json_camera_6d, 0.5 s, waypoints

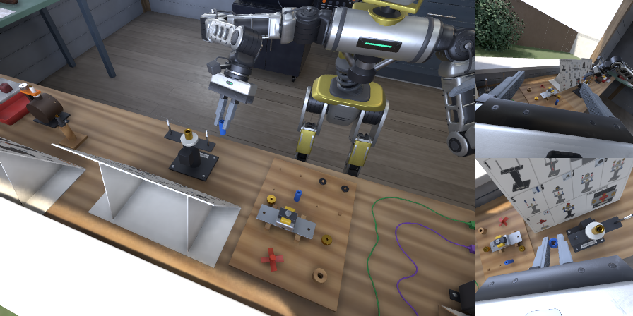R -40 -93 700, -30 89 34, -85 -41 34, 16. L 499 -99 538, -91 36 -20, -41 -76 50, 110. Base. Camera 716, 0 -64 -77
{"right": {"position": [-0.040, -0.093, 0.700], "rotation": [-0.440, 0.187, -0.878, -0.847, -0.410, 0.338], "gripper": 0.016}, "left": {"position": [0.499, -0.099, 0.538], "rotation": [-0.024, -0.542, -0.840, -0.410, -0.761, 0.503], "gripper": 0.110}, "base": [0.000, 0.000, 0.000]}

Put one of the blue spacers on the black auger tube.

{"right": {"position": [-0.089, -0.107, 0.719], "rotation": [-0.492, 0.161, -0.855, -0.803, -0.463, 0.375], "gripper": 0.000}, "left": {"position": [0.499, -0.098, 0.538], "rotation": [-0.024, -0.541, -0.840, -0.411, -0.761, 0.502], "gripper": 0.110}, "base": [0.000, 0.000, 0.000]}
